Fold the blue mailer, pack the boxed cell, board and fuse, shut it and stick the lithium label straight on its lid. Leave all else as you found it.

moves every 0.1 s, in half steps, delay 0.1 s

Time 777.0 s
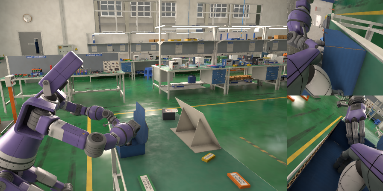C514 R472667567500600501470499596059t516509624i520585625m504581625r487583622e441617484 L465661605573568497488518598020t515474624i521437625m504441625r488443622e361627658

L504522501501498502500t501500500
L504520499505494504500i500501499
L502520499509490505500t500501500e505492504
L502520499512490503500i500501500e505492504
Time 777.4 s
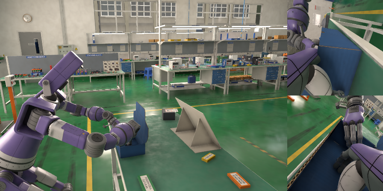C514 R472667567500600501470499596058t515510624i520585626m504581625r487583622e441617484 L465664605572569499486517598023t516476624i521437626m504439625r488443622e362628658

L502518499512490503500e504500499
L504510499512488508500t499500500e512502495
L507498498512486518500
L508492500508486525500
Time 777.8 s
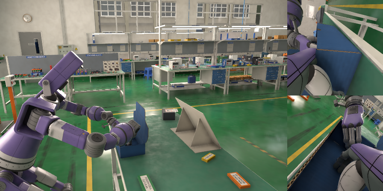C514 R472667567500600501470499596058t515510624i520585626m504581625r487583622e441617484 L465665604569571508479510597025t516477624i521436626m504439625r488443622e364626658

L508492502504488532500
L508496502501492535500
L510502503499494535500
L507504504496496530500t501492499i500506498m500503499r500501499
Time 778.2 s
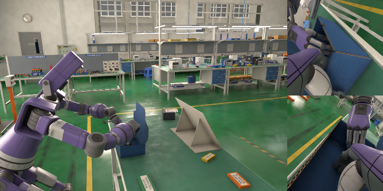C514 R472667567500600501470499596059t515510624i520585626m504581625r487583622e441617484 L465664604550585517469499595025t515477624i521436626m504439625r488443622e372625655

L502506507493500519500t502479495i499513496m500506498r500503499
L500506508489504509500t503467488i499519492m500510496r501505498
L499508510489504501500t504467487i499520492m500511496
L499508512488504499500t504465486i499522491m501513495
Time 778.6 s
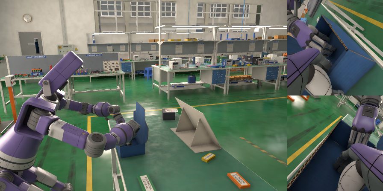C514 R472667567500600501470499595059t515510624i520585626m504581625r487583622e441617484 L465664604537592514469498595021t515474624i521437625m504439625r487443621e377623654

L497508510486506498500m501513495
L498506508487506496500t504469487i499520492m501513495r500506498
L500504500488504497500i500514495r500506498
L502504501492502498500
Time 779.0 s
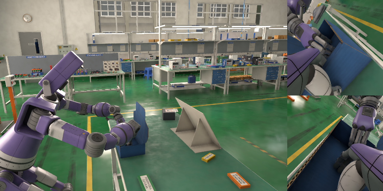C514 R472667567500600501470499595059t516509624i520585626m504581625r487583622e441617484 L465664607539592503473508596004t514465622i518446623m504446623r488445621e374625655

L502504501494502498500
hold
L502504501498500499500
Lt505473488i501514493m501510495r501507497
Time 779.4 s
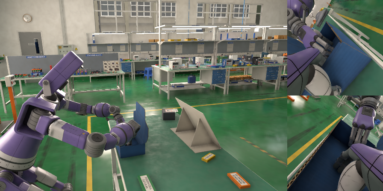C514 R472667567500600501470499595059t516509624i520585626m504581625r487583622e441617484 L465664607540592499475512596004t514465622i519447624m504446624r488446621e373625655

hold
hold
L498510499500502485500
L496512501500504469500
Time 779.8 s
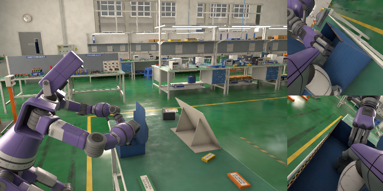C514 R472667567500600501470499595059t516509624i520585626m504581625r487583622e441617484 L465664607540592499475512596003t515465622i522447624m505447624r488446621e373625655

L494512500502504463500
L494510500504504464500
L494512500506504464500
L496514501507504469500
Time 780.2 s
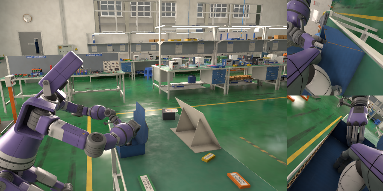C514 R472667567500600501470499595059t516509624i520585626m504581625r487583622e441617484 L464664607561579499482516597003t515465622i522447624m506446624r488446621e365628656

L498518499506502479500i498513494r501508496
L498526499505500489500t501480493i498510496m499508496r501506497
L496530499508496492500t500492498i499503499m500503499r500502499
L499530498512494493500t499500500i501500500m500499500r500499500e491502502
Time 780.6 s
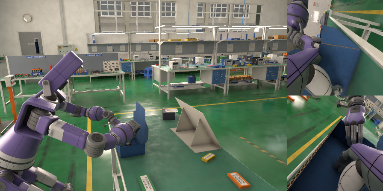C514 R472667567500600501470499595059t515510624i520585626m504581625r487583622e441617484 L464664607569573501483515597004t517465622i521446624m505446625r488445621e361630657

L501524498t500502500i501499500r500499500
L502514499i501499499m500499499r500499500
L502502499503500488500t501502499i500498499m501498499r500498500
L502486501502500492500t500506500i500493500m501492500r500493500
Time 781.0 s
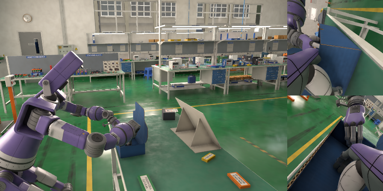C514 R472667567500600501470499595059t515509624i520585626m504581625r487583622e441617484 L465664607568573504481512597009t516468622i522444624m505444625r487443622e362628657

L506468500503496513500t499508501i499491501m500490500r500491500
L510452501503492534500t499506502m498492501r500492500
L508446502500490546500t499501502i499496501
L505444504499490549500i500498501
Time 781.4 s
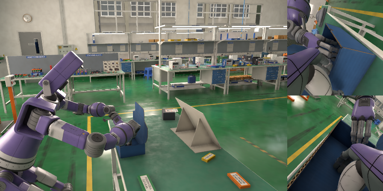C514 R472667567500600501470499595059t515509624i520585626m504581625r487583622e441617484 L465658606559580507477509597025t515475623i522436624m505435625r487435622e367625657

L501444504498494551500
L496448505496496553500i500499500
L480470511494496552500
L470494517493498548500
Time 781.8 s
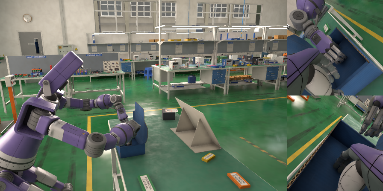C514 R472667567500600501470499595059t515510624i520585626m504581625r487583622e441617484 L462645608520598507470500595025t515474624i521434625m504434625r487433622e381617655

L480504513496500530500
L495504505
hold
hold
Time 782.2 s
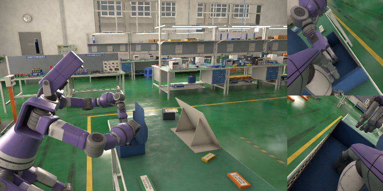C514 R472667567500600501470499595059t516510624i520585626m504581625r487583622e441617484 L457645609502600504470496595025t515474625i521433625m504434625r487433622e385614653

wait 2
L504510501
L504520501
L501522502
L501520502
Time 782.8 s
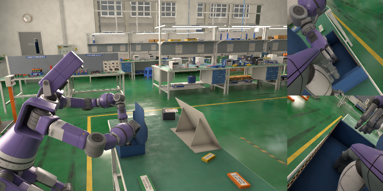C514 R472667567500600501470499595059t516510624i520585626m504581625r487583622e441617484 L457647609502600504470496595025t515474625i521433625m504434625r487433622e385615653

L503520505
L502526507
L502534509
Rt500502501 L501540511i499498502
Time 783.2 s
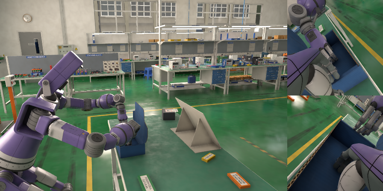C514 R472667567501600501470499596059t515510624i520585626m504581625r487583622e441617484 L457649609503600503470498595024t515474624i521434624m504434625r487433622e384616653

Ri501499500 Lm500498501
Rt500503501
R505504504500500500500i501498500 L505504504500500500500i499496502m500497501r500499500
Rt500504500 Li499495502
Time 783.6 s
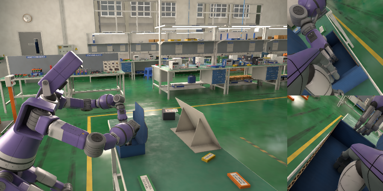C514 R472667567501600501471499596058t515510624i520586625m504582625r487583622e441617484 L457649609504600501470500595024t515474625i521435624m504434625r487433622e384616653

Li500496501
Rt499503500 L500504500i501500500m500500501
Li501502499
R500498500t500501500 L500502500503500503500r500501500
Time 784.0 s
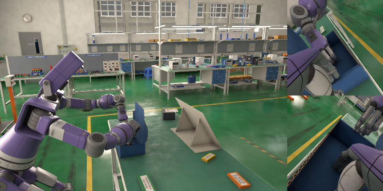C514 R472667567501600501471499596056t515512624i521584626m504582625r487583622e441617484 L458649609504600501470500595027t515474624i521431626m504433625r487432622e384617653

R501478498 L498494501505500504500m499499501
R502448499t500498500i500499500 L496476501507500504500
R500418500 L496442499
R500402500 L494426500501490498500m500501499
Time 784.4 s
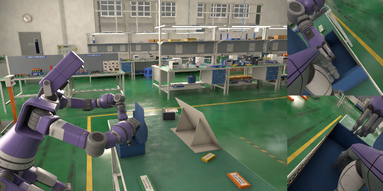C514 R472662567501600501471499596056t515512624i521584626m504582625r487583622e441615484 L458647610502600504470497595026t515474624i521433625m504432626r487433622e385615653

R500398500e515450500 L483442510498470493500
R504408485499506502500t500496500i500504500m500505500r500505500e508452486 L474464520494452490500
R510430449499522502500t500490500i500510500m500510500r500510500e493464448 L471472521492446490500
R516448417499538502500t500487500i500512500m500513500r500512500 L472474519493446488500
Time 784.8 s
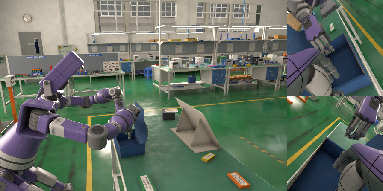C514 R473640566501600501472499596059t515510624i521584626m504584626r487584622e444605482 L454634612505600504451499587025t515474624i521433625m504433625r487433622e379611658

R520454404499542502500 L472474517493444488500
R522458404500544500500r500504500 L472472517492444490500
R525468403500548500500t500499500 L472472519492444490500
R529482402499550502500 L474474518492450490500
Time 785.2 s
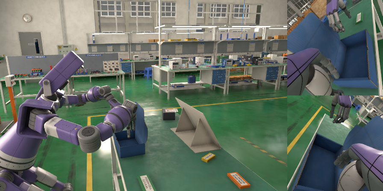C514 R477629547501600501502499600084t515497624i521596626m504596626r487596622e438600464 L449628616513599503420509559025t515474624i521433625m504433625r487433622e365608665

R536498400499554502500e453484429 L478480513494460492500
R538512400499556502500e452486435 L487486509497472495500
R540520401500556500500 L495496505499486498500
R539524403500554500500
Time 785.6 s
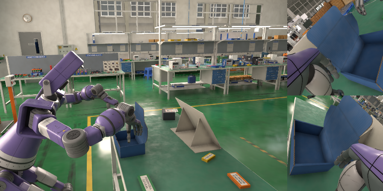C514 R484628525500600501541499591084t515497624i521596626m504596626r487596622e428597449 L444623618519598504407516532025t515474624i521433625m504433625r487433622e357605668

R539530405500552500500
R536534406498552499500 L500500500
R536540406498552501500
R534542408499548502500
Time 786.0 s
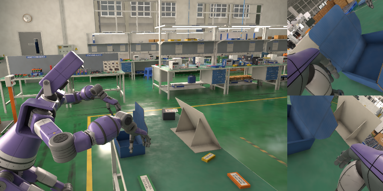C514 R492634504500600501574499567084t515497624i521596626m504596626r487596622e419597439 L444623619519598504406517531025t515474624i521433625m504433625r487433622e356605668

R533542410500546500500
R531538417498542499500
R524532434498534499500
R516522459498522499500
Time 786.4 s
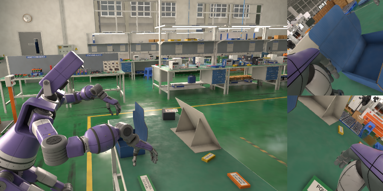C514 R499643484499600501593500537084t515497624i521596626m504596626r487596622e414597436 L444623619519598504406517531025t515474624i521433625m504433625r487433622e356605668

R508510479498512499500
hold
hold
hold
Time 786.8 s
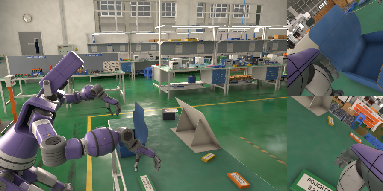C514 R502646479499600500596501527084t515497624i521596626m504596626r487596622e413598435 L444623619519598504406517531025t515474624i521433625m504433625r487433622e356605668

hold
L498500499
L496500499
R498498499
hold
R500500500
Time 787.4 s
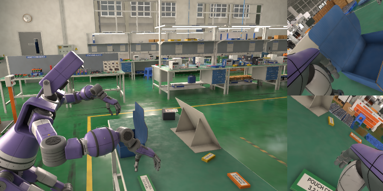C514 R501646479499600500596501527084t515497624i521596626m504596626r487596622e413598435 L444623619519598504406517531025t515474624i521433625m504433625r487433622e356605668

hold
R499514502e502496501
R499544504500498500500
R499570504502496501500
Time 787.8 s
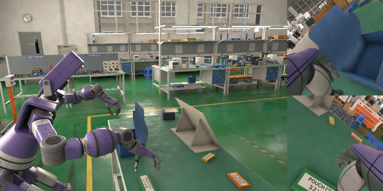C514 R501648479500600500596501528084t515497624i521596626m504596626r487596622e413597435 L444623619519598504406517531025t515474624i521433625m504433625r487433622e356605668

R497584503
R498576499
R498560501
R500540500
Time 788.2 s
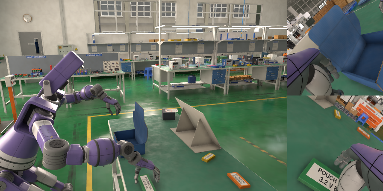C514 R501665479499600500596501529084t515497624i521596626m504596626r487596622e414601436 L444623619519598504406517531025t515474624i521433625m504433625r487433622e356605668

R500518500
hold
hold
Rt500504500i500496500m500495500r500496500
Rt500505500
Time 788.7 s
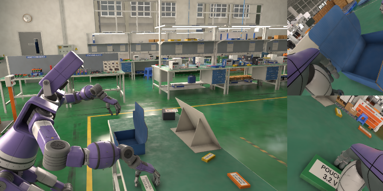C514 R501668480500600501596500529083t515497624i521596626m504596625r487596622e414603437 L444623619519598504406517531025t515474624i521433625m504433625r487433622e356605668

Ri500496500m500495500r500496500
Rt500504500i500496500m500494501r500495500
Rt500505500i500496500
Ri500496500m500495501r500495500
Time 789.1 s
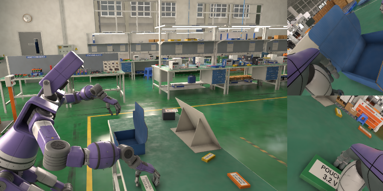C514 R501668480500600501596500529076t515502624i521591626m504593625r487592622e414603437 L444623619519598504406517531025t515474624i521433625m504433625r487433622e356605668

Rt500504500i500496500m500495500r500495500
Rt500504500i500496500m500495500r500495500
Rt500504500i500496500m500495500r500495500
Rt500504500i500496500m500495500r500495500
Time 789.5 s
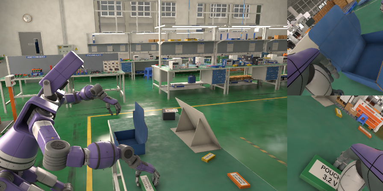C514 R501668480500600501596500529066t515507624i521585626m504590625r487585622e414603437 L444623619519598504406517531025t515474624i521433625m504433625r487433622e356605668

Rt500504500i500496500m500495500r500495500
Rt500504500i500495500m500495500r500499500
Rt500505500m500495500
Rt500499500i500495500m500495500r500501500
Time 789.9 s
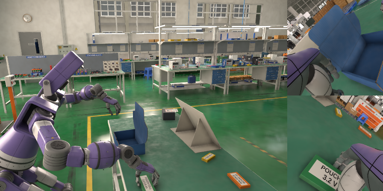C514 R501668480500600501596500529059t515510624i521582626m504585625r487580622e414603437 L444623619519598504406517531025t515474624i521433625m504433625r487433622e356605668

Rt500499500i500499500m500495500
Rm500495500
Rt500503500i500499500m500501500
Rt500510500i500496500m499500500r500499500
Rt501515499i500493499m500498500r500498500
